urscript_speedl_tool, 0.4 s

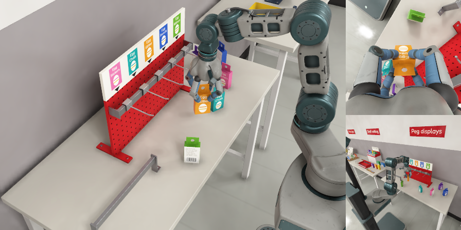R 102 850 1045, -3 100 4, -80 -5 60, 40, tips 0 -29 157, 30 0 156, 0 29 156, -30 0 156. Base. Camera 1073, 0 67 74, 100 0 0

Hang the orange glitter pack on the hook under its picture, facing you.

speedl(in_tool([0.001, 0.060, 0.027, -0.19, 0.02, -1.42]), a=5)
rq_move(216)
set_thumb([0.000, 0.000, 0.000])
set_index([0.000, 0.000, 0.000])
set_middle([0.003, 0.000, 0.000])
set_ring([0.000, 0.000, 0.000])
set_base([0.000, 0.000, 0.000])
